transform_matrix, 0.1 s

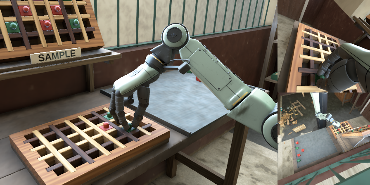R 272 361 59, -5 3 -100, -9 100 4, 7, tips 20 42 149, 31 68 151, 8 69 150, -14 52 68. Base. Camera -332 433 393, 92 -14 -37, -15 -99 3
matrix: -0.995 -0.091 -0.050 0.272 -0.093 0.995 0.031 0.361 0.047 0.035 -0.998 0.059; gripper: 0.007; thumb: 0.020 0.042 0.149; index: 0.031 0.068 0.151; middle: 0.008 0.069 0.150; ring: -0.014 0.052 0.068
base: 0.000 0.000 0.000

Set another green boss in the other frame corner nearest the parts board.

matrix: -0.994 -0.091 -0.053 0.272 -0.093 0.995 0.032 0.361 0.049 0.037 -0.998 0.060; gripper: 0.009; index: 0.031 0.069 0.150; middle: 0.008 0.070 0.150; ring: -0.014 0.051 0.068
